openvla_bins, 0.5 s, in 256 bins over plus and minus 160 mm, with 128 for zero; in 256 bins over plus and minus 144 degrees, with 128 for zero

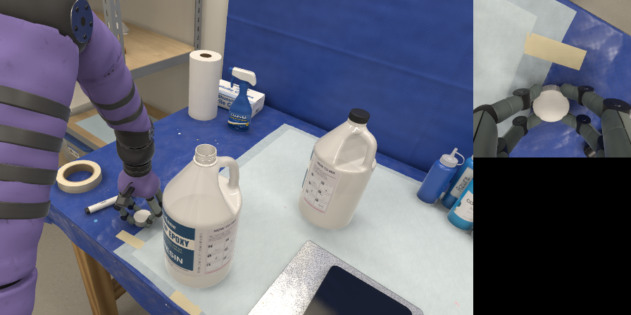R -232 144 805, -11 80 59, -98 -18 6, 20, tips 19 -18 145, 18 17 144, -18 17 145, -18 -20 145. Camera 634, 11 -80 -59

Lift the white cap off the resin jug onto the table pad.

127 128 128 128 128 128 13 130 117 132 126 145 136 126 146 136 126 110 135
